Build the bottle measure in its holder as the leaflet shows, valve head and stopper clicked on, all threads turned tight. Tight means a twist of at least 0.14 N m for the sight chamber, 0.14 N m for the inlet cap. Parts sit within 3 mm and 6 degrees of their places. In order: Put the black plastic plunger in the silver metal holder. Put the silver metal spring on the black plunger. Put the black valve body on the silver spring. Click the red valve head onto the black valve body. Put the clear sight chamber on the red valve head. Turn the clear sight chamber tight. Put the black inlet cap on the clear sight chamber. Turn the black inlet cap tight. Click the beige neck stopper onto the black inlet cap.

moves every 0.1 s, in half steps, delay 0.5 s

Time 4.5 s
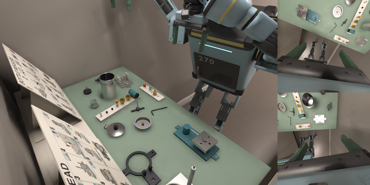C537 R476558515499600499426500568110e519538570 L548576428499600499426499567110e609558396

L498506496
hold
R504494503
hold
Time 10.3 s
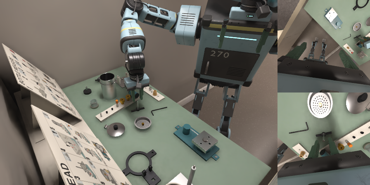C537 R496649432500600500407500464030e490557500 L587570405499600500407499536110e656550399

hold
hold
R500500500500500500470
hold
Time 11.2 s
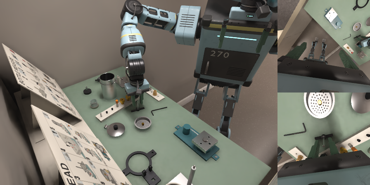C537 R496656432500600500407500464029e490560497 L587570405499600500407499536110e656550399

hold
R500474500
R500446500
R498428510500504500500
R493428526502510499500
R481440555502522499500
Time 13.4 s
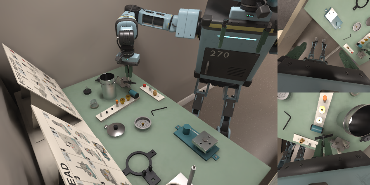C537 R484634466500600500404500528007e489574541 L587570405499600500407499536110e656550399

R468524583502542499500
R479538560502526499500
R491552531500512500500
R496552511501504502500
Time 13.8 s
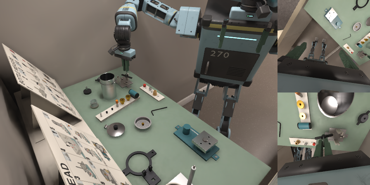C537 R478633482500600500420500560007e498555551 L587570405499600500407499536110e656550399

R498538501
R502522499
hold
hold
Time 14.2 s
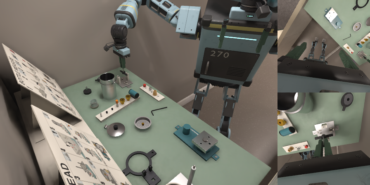C537 R473639498501600500439501579007e505548558 L587570405499600500407499536110e656550399

hold
hold
R494508501500498500500
R489516501
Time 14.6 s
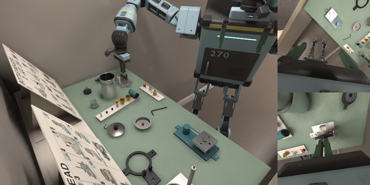C537 R472646498500600500440500580007e503551556 L587570405499600500407499536110e656550399

R494520501
R496518500498500501500
R498520501
R501522502
R502518499
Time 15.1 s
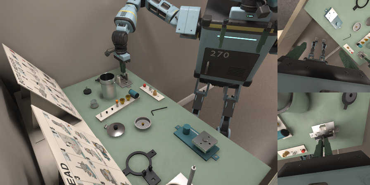C537 R472647499500600500439500579007e503551556 L587570405499600500407499536110e656550399

R500512500
hold
hold
hold
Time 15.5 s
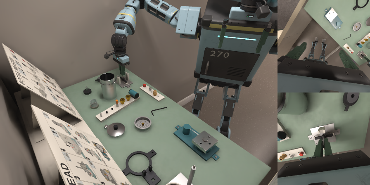C537 R471651499500600499439500579007e501553555 L587570405499600500407499536110e656550399

R500502500500500500523
R500500500
hold
hold
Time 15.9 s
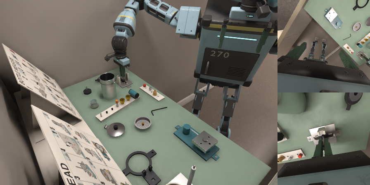C537 R471654499500600499439500579007e500555554 L587570405499600500407499536110e656550399

hold
hold
R500478500
R501454497500500500497
R506442495500496500500
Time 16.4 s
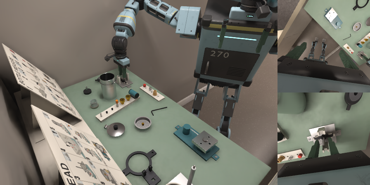C537 R471654499500600499439500579030e500554554 L587570405499600500407499536110e656550399

R518446491500494500500
R541460475500484500500
R565482460502474499500
R578502454502468499500
R581514452500462500500
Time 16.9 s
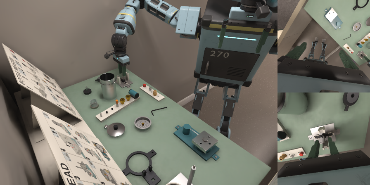C537 R471649498499600499439500579026e502552556 L587570405499600500407499536110e656550399

R583520451500458500500
R581522452499460498500
R576522455499460498500
R572522457500460500500e459566472
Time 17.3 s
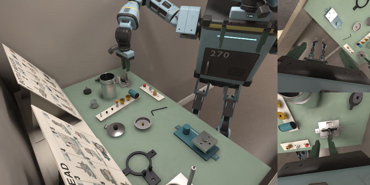C537 R480641493499600500430500571027e504549556 L587570405499600500407499536110e656550399

R560518463500462500500e463570472
R548512471499466498500e472564476
R533508481499474498500
R520506487500484500500
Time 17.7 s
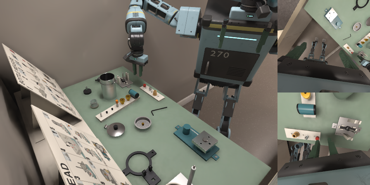C537 R498644483499600500412499547027e498554551 L587570405499600500407499536110e656550399

R511506495
R505502497500498500500
hold
hold
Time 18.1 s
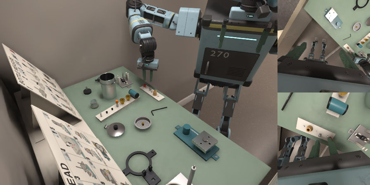C537 R511648475500600500402500520027e491568545 L587570405499600500407499536110e656550399

R498518501
R496536502
R497542504
R499540503
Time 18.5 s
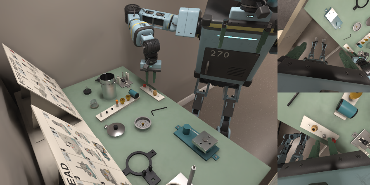C537 R514649473499600500401499513027e489574543 L587570405499600500407499536110e656550399

R500534500
R500528500
R500518500
R500512500
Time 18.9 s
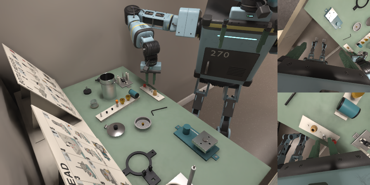C537 R514653473499600500401499513027e489576542 L587570405499600500407499536110e656550399

R500508500
R500504500
hold
R500500500500500500483
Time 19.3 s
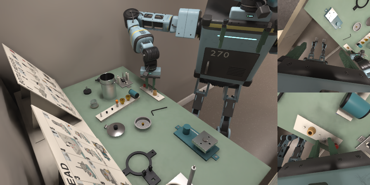C537 R514661474500600500401500513027e488580541 L587570405499600500407499536110e656550399

hold
hold
hold
hold
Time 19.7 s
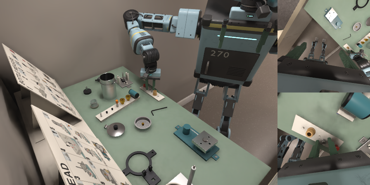C537 R514663473500600500401500513027e488582541 L587570405499600500407499536110e656550399

hold
R500474500
R496448502
R480434510500504500500
R463432521500510500500
R439446535500518500500e543398541
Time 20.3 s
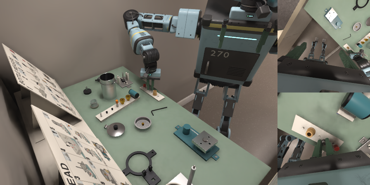C537 R514663473500600500401500513013e488582541 L587570405499600500407499536110e656550399

R421464547499526498500e551412544
R411476554499532498500e548434541
R407480556500534500500
R408486553501534502500
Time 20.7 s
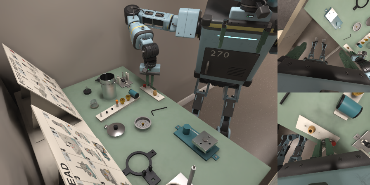C537 R512653475499600500401499514013e489572543 L587570405499600500407499536110e656550399

R414488551501534502500
R426490544501534502500
R442492536502532499500
R459494525502524499500
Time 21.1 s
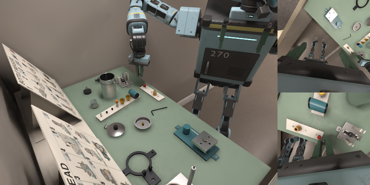C537 R496644484500600499405500532013e500553552 L587570405499600500407499536110e656550399

R474496515501514502500
R488498506501506502500
hold
R500500500
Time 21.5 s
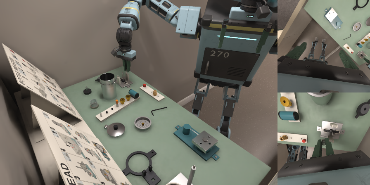C537 R477641495499600499417500555013e505548556 L587570405499600500407499536110e656550399

hold
R500502500
R500516500
R502532499
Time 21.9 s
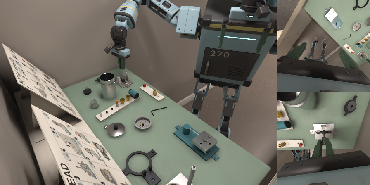C537 R471640499499600500424500565013e505548557 L587570405499600500407499536110e656550399

R502544499
R500550500
R500554500
R500550500
R500542500
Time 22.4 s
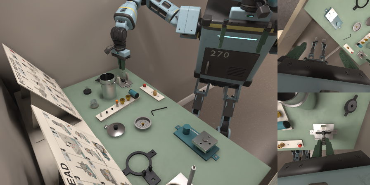C537 R471642499499600500424499565013e505548556 L587570405499600500407499536110e656550399

R500530500
R500518500
R500510500
hold
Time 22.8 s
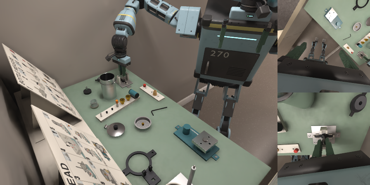C537 R471653499500600500424500565013e501553554 L587570405499600500407499536110e656550399

hold
R500502500500500500514
R500500500
hold
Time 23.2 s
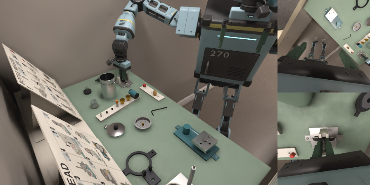C537 R471659499499600500424500565013e498556552 L587570405499600500407499536110e656550399

hold
hold
hold
R500476500
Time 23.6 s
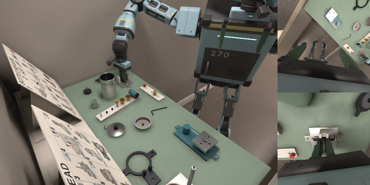C537 R471659499499600500424500565022e498557552 L587570405499600500407499536110e656550399

R500448500
R500430500
R494424501500502500535
R469442505499512498500
R444466508499520498500
R420494511500530500500
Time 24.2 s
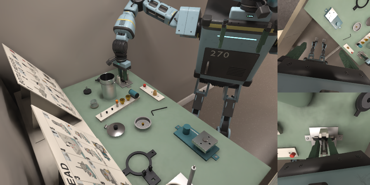C537 R471657499499600500424500565027e499555553 L587570405499600500407499536110e656550399

R406516514500538500500
R403528513500540500500
R408528513501542502500
R423526512501542502500
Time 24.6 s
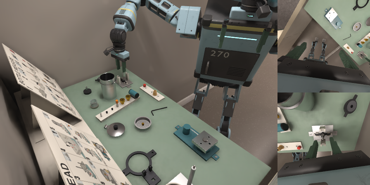C537 R468643499499600500427500568047e504549556 L587570405499600500407499536110e656550399

R440522510501538502500
R458516506501530502500
R472510503500520500500
R486504503500510500500
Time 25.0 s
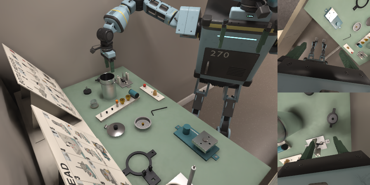C537 R449644502500600499447501585062e498557552 L587570405499600500407499536110e656550399

hold
hold
hold
R499518498
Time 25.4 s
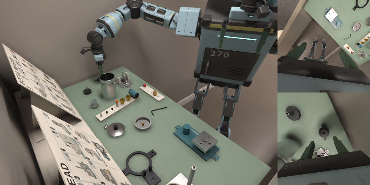C537 R435649504500600500473500596062e493566548 L587570405499600500407499536110e656550399

R498536496
R499544498
R500542500
R500540500
R502536499
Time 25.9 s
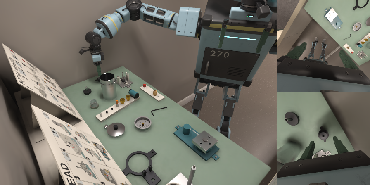C537 R434649504500600500477500597062e492567547 L587570405499600500407499536110e656550399

R500526500
R500516500
R500510500
R500506500
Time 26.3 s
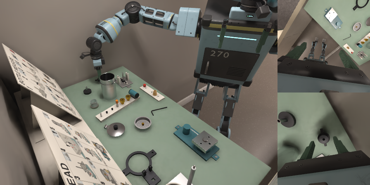C537 R433658504500600500477500597062e490572546 L587570405499600500407499536110e656550399

hold
hold
R500500500500500500474
hold
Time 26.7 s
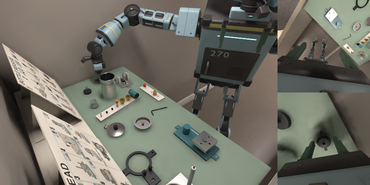C537 R433664504500600499477500597062e489575545 L587570405499600500407499536110e656550399

hold
hold
hold
hold
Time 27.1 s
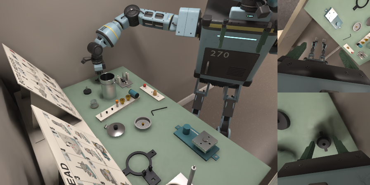C537 R433664504500600500477500597062e489576545 L587570405499600500407499536110e656550399

R500478500
R500456500
R506432499500498500500
R519422497500496500500
R544428493500490500500
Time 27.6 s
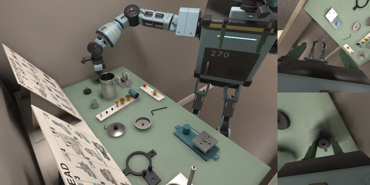C537 R433664504500600500477500597045e489576544 L587570405499600500407499536110e656550399

R570446492500482500500
R584464489500478500500
R590478488499476498500
R588490487501474497500
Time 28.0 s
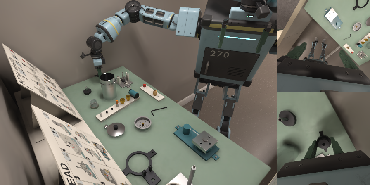C537 R434653504499600500476500597045e491570546 L587570405499600500407499536110e656550399

R582496490501474497500
R569498490499476498500
R555498493499478498500
R538502496500482500500
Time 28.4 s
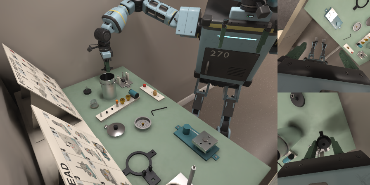C537 R450643502498600500463500593045e498556551 L587570405499600500407499536110e656550399

R525502496500488500500
hold
R502500499
R500500500
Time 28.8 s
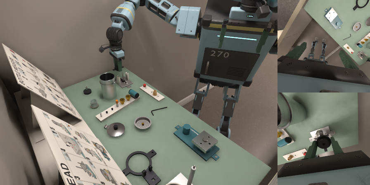C537 R466642499499600500446500584045e503549555 L587570405499600500407499536110e656550399

hold
R500502500
R500508500500498500500
R500516500
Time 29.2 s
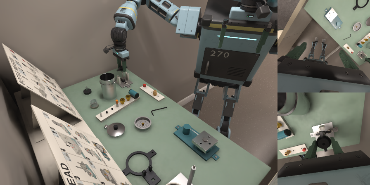C537 R471642499499600500440500580045e505547556 L587570405499600500407499536110e656550399

R498526501500498500500
R500534500
R500536500
R500534500
R502528499
R500518500
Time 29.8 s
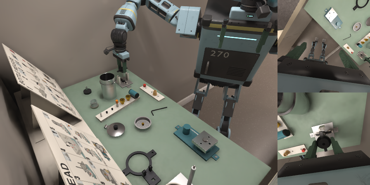C537 R471645499499600500439500579045e504548555 L587570405499600500407499536110e656550399

R501512502
R500508500
R500504500
hold
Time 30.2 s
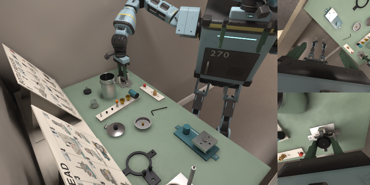C537 R471652499500600500439500579045e501552554 L587570405499600500407499536110e656550399

hold
R500502500500500500517
R500500500
hold
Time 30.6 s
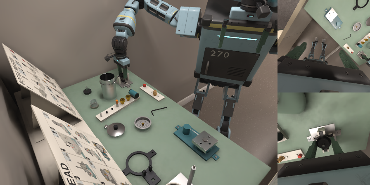C537 R471654499499600500439500579045e500553553 L587570405499600500407499536110e656550399

hold
hold
hold
R500478500
R502456499500500500472
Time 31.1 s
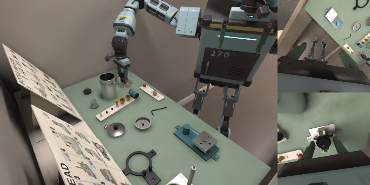C537 R471654499500600500439500579062e500553553 L587570405499600500407499536110e656550399

R507444496
R514444493
R538462483
R564484472
R578504465
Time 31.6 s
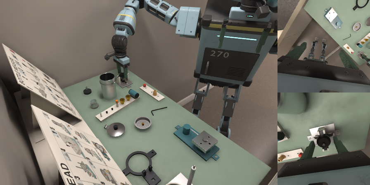C537 R471651499499600500439500579062e501552553 L587570405499600500407499536110e656550399

R582518463
R580526464
R572526466
R560522472
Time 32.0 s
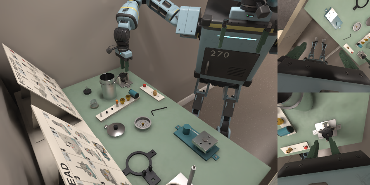C537 R477641496499600500439500579034e505546555 L587570405499600500407499536110e656550399

R549518477
R533512485
R522508491
R511504495
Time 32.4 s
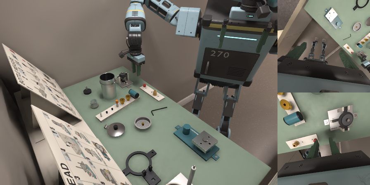C537 R495645488499600500439499579034e503546551 L587570405499600500407499536110e656550399

hold
hold
hold
R500520500
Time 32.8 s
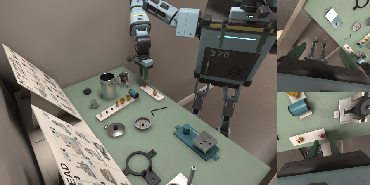C537 R505649484500600500439500579034e498551547 L587570405499600500407499536110e656550399

R500540500
R500548500
R500544500
R501536502
R500524500
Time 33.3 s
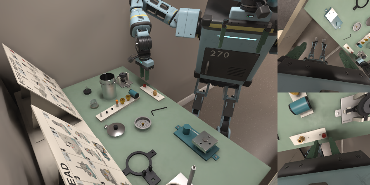C537 R505649483500600500439500579034e498552547 L587570405499600500407499536110e656550399

R500516500
R500510500
hold
hold
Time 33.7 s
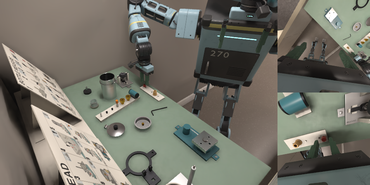C537 R505659483500600500439500579034e494558544 L587570405499600500407499536110e656550399

R500500500498500501475
hold
hold
hold
